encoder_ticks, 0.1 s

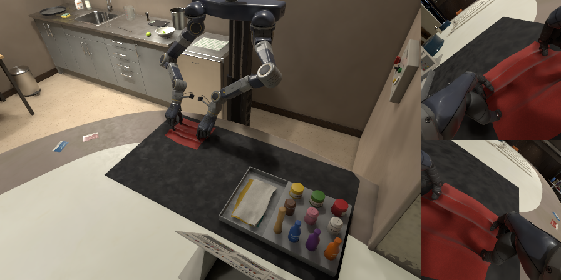R joints 55 41 -103 94 12 -56 61, 487 -114 15, 1 13 -99, 100 -1 0, 33, tips 15 13 124, 15 80 126, 6 43 74, -10 40 66, -22 39 59. L joints 27 74 -127 91 23 -47 105, 489 68 14, -1 -12 -99, -100 5 1, 31, tips 16 -13 125, 21 -76 125, 6 -43 74, -10 -40 66, -22 -39 60. Torso joints 791. Base. Camera 1405 709 989, -62 -40 -67, -51 86 -4
2672,2511,873,3114,2184,1407,2739,33,15,13,124,15,80,126,6,43,74,-10,40,66,-22,39,59,2360,2891,604,3078,2305,1513,3247,31,16,-13,125,21,-76,125,6,-43,74,-10,-40,66,-22,-39,60,791,0,0,2048

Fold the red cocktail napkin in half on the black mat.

2669,2510,873,3107,2187,1411,2737,32,15,15,124,15,81,126,6,43,75,-10,40,65,-21,39,59,2359,2887,604,3073,2298,1513,3250,25,17,-20,124,22,-76,125,6,-43,74,-10,-41,66,-21,-39,60,790,0,0,2048
